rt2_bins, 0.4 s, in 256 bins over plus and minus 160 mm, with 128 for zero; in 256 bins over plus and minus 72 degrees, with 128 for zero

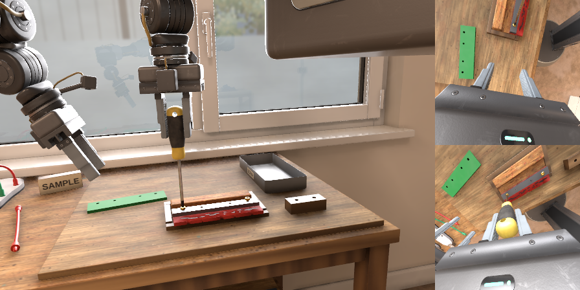R 495 78 942, 0 0 -100, -63 -78 0, 33. L 559 221 885, -18 -45 -88, -93 36 0, 56. Camera -40 326 1048, 82 -52 -23, -54 -84 -5

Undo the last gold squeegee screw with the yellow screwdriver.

0 130 129 130 128 128 74 252 128 128 128 128 128 128 126
